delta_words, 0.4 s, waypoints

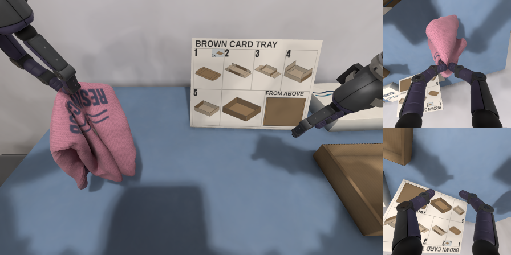R 251 251 249, -12 96 26, -91 -1 -40, 50, tips 0 -34 146, 0 33 147. L -199 140 228, 8 98 20, -92 -1 39, 0, tips 0 10 144, 0 -6 142. Base. Head 0 45. Camera 1245, 0 71 71, 100 0 0

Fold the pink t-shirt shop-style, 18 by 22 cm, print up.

R left 26 up 28 near 2 tipaway 1 ccw 12 open 3t500498500i500501500 L right 24 down 4 away 2 cw 12t500474485i500534477 B500500500
